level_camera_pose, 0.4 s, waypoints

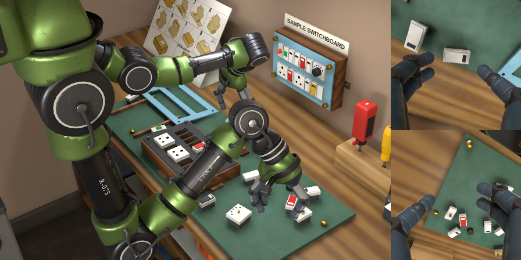R 135 840 848, 0 100 0, -91 0 42, 56, tips 0 -37 146, 12 36 147, -12 36 147. L 65 918 1361, 0 100 0, -81 0 59, 57, tips 0 38 145, 12 -37 147, -12 -37 147. Base. Camera 1006, -3 59 81, 100 6 0
R534710462500600500409500542056t500500500i500500500m500500500 L516729590500600500419500559057t500500500i500500500m500500500 B500500500

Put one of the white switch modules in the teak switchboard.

R534710462500600500409500542057 L516738590500600500420500560057
